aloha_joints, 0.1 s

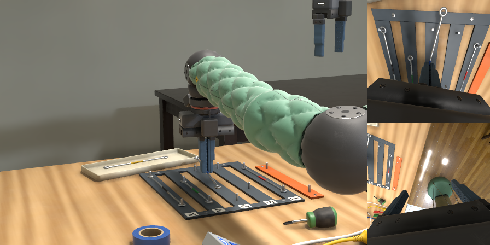R joints 105 21 -84 106 -73 97 -93, 634 97 1129, 0 0 -100, 0 -100 0, 110. L joints 74 60 -71 101 83 -96 -6, 776 414 897, 0 0 -100, -70 -71 0, 3. Torso joints 576. Camera 91 1450 1262, 57 -79 -21, -81 -58 -2
[1.296, 1.055, -1.240, 1.764, 1.450, -1.675, -0.103, 0.02, 1.840, 0.359, -1.462, 1.853, -1.273, 1.691, -1.615, 1.00, 0.576]

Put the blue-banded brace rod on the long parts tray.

[1.324, 1.019, -1.232, 1.709, 1.458, -1.705, -0.242, 0.00, 1.840, 0.359, -1.462, 1.852, -1.273, 1.691, -1.616, 1.00, 0.576]
